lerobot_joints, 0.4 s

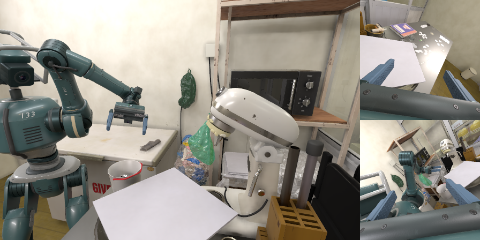R joints 73 33 -13 112 -52 73 15, 307 -86 500, -17 98 -7, 91 13 -39, 110. L joints 148 -6 96 136 -87 -99 59, 327 421 309, 90 -18 -39, -10 -97 22, 110. Torso joints 375. Camera 953 412 523, -91 30 -29, 31 95 -1
{"right_j1.pos": 73.5, "right_j2.pos": 33.3, "right_j3.pos": -12.7, "right_j4.pos": 112.2, "right_j5.pos": -52.0, "right_j6.pos": 72.6, "right_j7.pos": 15.3, "right_grip.pos": 100, "left_j1.pos": 148.2, "left_j2.pos": -5.8, "left_j3.pos": 95.6, "left_j4.pos": 135.8, "left_j5.pos": -86.7, "left_j6.pos": -99.4, "left_j7.pos": 58.6, "left_grip.pos": 100, "t1.pos": 375.2}

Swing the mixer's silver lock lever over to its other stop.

{"right_j1.pos": 73.5, "right_j2.pos": 33.3, "right_j3.pos": -12.7, "right_j4.pos": 112.2, "right_j5.pos": -51.9, "right_j6.pos": 72.7, "right_j7.pos": 15.4, "right_grip.pos": 100, "left_j1.pos": 145.7, "left_j2.pos": -1.9, "left_j3.pos": 106.3, "left_j4.pos": 132.7, "left_j5.pos": -61.0, "left_j6.pos": -90.9, "left_j7.pos": 76.5, "left_grip.pos": 100, "t1.pos": 374.8}
